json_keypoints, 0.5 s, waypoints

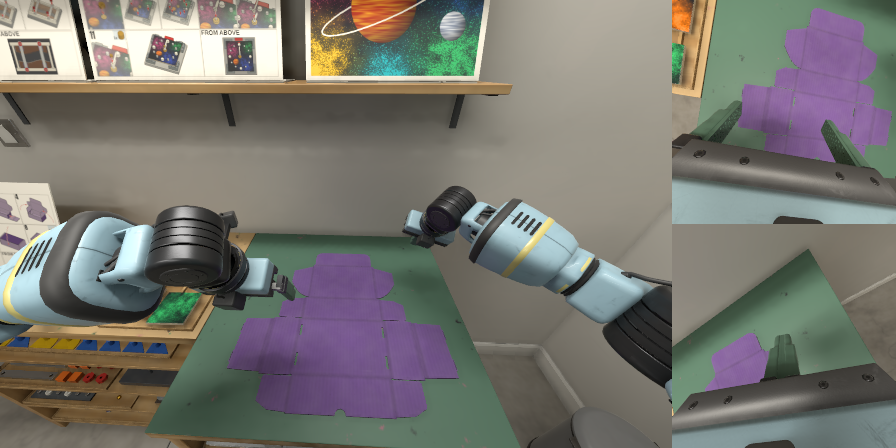R 714 -200 141, 57 5 -82, -24 -95 -22, 0. L 471 158 194, 44 -8 -90, -5 -100 6, 110. Base. Head 2 34. Camera 187 3 544, 83 3 -56, 4 -100 0
{"right": {"points": [646.2, -206.1, 240.0, 716.4, -190.8, 143.4, 711.6, -209.7, 139.0]}, "left": {"points": [418.5, 167.6, 301.2, 468.0, 93.6, 197.8, 474.4, 223.2, 189.8]}, "base": [0.0, 0.0, 0.000], "head": [0.039, 0.590]}

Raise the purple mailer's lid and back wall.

{"right": {"points": [648.9, -124.7, 220.7, 703.5, -133.5, 113.8, 699.6, -153.4, 115.4]}, "left": {"points": [418.6, 167.9, 301.0, 468.0, 93.8, 197.5, 474.4, 223.4, 189.5]}, "base": [0.1, 0.0, 0.000], "head": [0.038, 0.590]}
